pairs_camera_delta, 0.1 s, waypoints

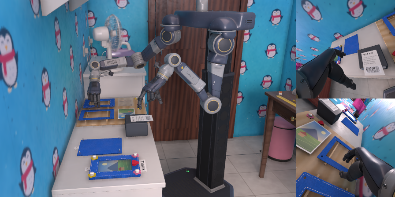R -307 36 1675, 0 94 33, 10 33 -94, 36, tips 15 21 124, 24 72 125, 7 73 125, -10 40 66, -21 39 60. L 11 27 1334, 1 95 33, 87 -17 47, 96, tips 15 12 123, 23 -106 124, 6 -106 125, -10 -41 66, -22 -39 60. Base. Camera 640, 0 -94 -33

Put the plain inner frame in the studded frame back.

R: position x=+0 y=+8 z=+3 thumb thumb_x=+0 thumb_y=-1 thumb_z=+0 index index_x=+0 index_y=+0 index_z=+0 middle middle_x=+0 middle_y=+0 middle_z=+0 ring ring_x=+0 ring_y=+0 ring_z=+0 little little_x=-1 little_y=+0 little_z=+0 | L: position x=+0 y=+1 z=-1 rotation rx=-0.5 ry=-0.1 rz=+0.2 thumb thumb_x=+0 thumb_y=+0 thumb_z=+0 index index_x=-1 index_y=+0 index_z=+0 middle middle_x=+0 middle_y=+0 middle_z=+0 ring ring_x=+0 ring_y=+0 ring_z=+0 little little_x=+1 little_y=+0 little_z=+0 | base forward=+0 left=+0 turn_left=+0.0
